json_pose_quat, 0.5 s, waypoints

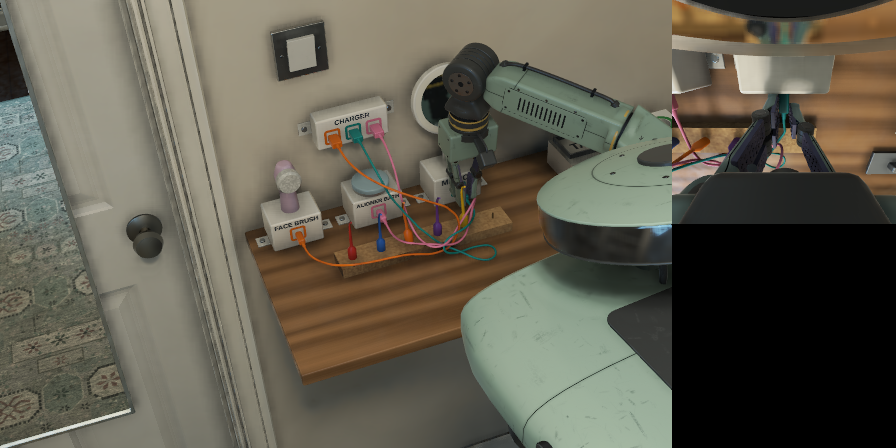R 732 -123 46, 11 -1 -99, -10 -100 0, 12. Base. Camera -370 500 1012, 73 -26 -63, -40 -91 -9
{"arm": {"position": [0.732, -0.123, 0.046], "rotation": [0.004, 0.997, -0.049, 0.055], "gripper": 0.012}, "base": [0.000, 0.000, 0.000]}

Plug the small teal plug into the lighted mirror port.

{"arm": {"position": [0.744, -0.124, 0.044], "rotation": [0.004, 0.996, -0.049, 0.074], "gripper": 0.000}}
